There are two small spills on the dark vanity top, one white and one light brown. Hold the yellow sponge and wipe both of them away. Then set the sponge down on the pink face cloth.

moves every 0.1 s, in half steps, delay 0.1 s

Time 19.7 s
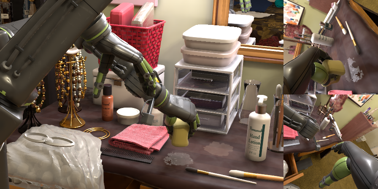C519 R492577475499600499595501532096t515488623i521606624m504606625r487607622l472604602e493504398 L530626531509588546400507506023t515477625i521439625m504439626r487444622l472443609e446552553

L425496563502494501500
L428494560500494500500
L431496557499494502500e408522529
L443502546499496502500
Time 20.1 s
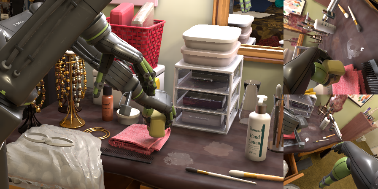C519 R492577475499600499595501532096t515488623i521606624m504606625r487607622l472604602e493504398 L514626546507588547400507501023t515477625i521439625m504439626r487444622l472443609e427552562

L458512536500496500500
L475520522
L485528510
L493530504
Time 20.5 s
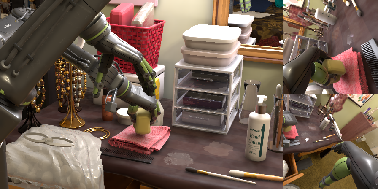C519 R492577475500600499595501532096t515488623i521606624m504606625r487607622l472604602e493504398 L505628554505588547400507499023t515477625i521439625m504439626r487444622l472443609e415557565

L498528501502498501500
L501514498
L499502498500500500500
L499498498
